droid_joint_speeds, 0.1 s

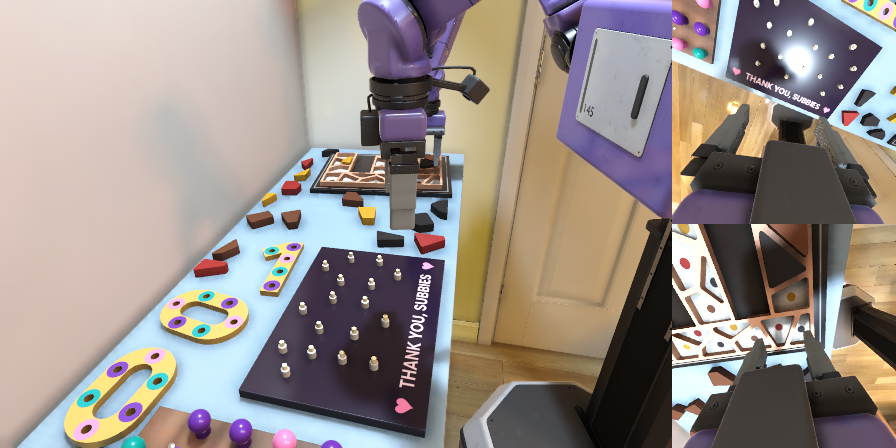R joints 152 12 -21 131 5 -22 79, 351 -375 78, 0 -1 -100, -99 12 0, 54. L joints 152 24 30 110 -19 -71 60, 461 167 233, 0 0 -100, 0 -100 0, 94. Torso joints 742. Base. Camera 505 656 473, 7 -87 -49, -100 -5 -6

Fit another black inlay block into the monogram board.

[0.13, 0.30, 0.07, 0.01, -0.99, -0.06, 0.89, 0.43, 0.01, 0.00, 0.00, 0.01, 0.00, 0.00, 0.00, 0.00, 0.000, 0.000, 0.000, 0.00]
